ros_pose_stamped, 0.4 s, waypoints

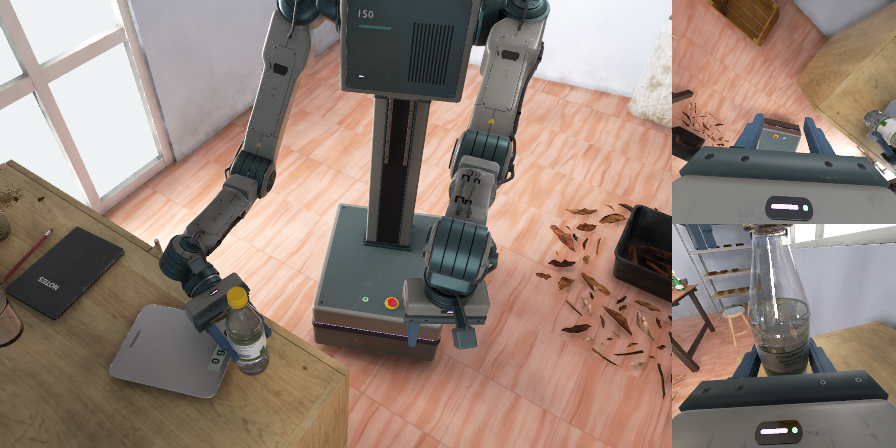R 792 -193 119, 59 77 -26, 79 -61 0, 59. L 806 117 253, 0 0 -100, 16 -99 0, 58. Camera 1256 47 982, -66 -12 -74, -18 98 0
right_pose: {position: {x: 0.7921, y: -0.1929, z: 0.1193}, orientation: {x: -0.711, y: -0.350, z: -0.546, w: 0.271}}
right_gripper: {position: 0.0595}
left_pose: {position: {x: 0.8065, y: 0.1168, z: 0.2526}, orientation: {x: 0.997, y: 0.079, z: 0.000, w: 0.001}}
left_gripper: {position: 0.0576}

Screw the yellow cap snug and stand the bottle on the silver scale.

right_pose: {position: {x: 0.7836, y: -0.3087, z: 0.1242}, orientation: {x: -0.734, y: -0.303, z: -0.561, w: 0.236}}
right_gripper: {position: 0.0571}
left_pose: {position: {x: 0.8059, y: 0.1180, z: 0.2525}, orientation: {x: 0.996, y: 0.085, z: 0.000, w: 0.000}}
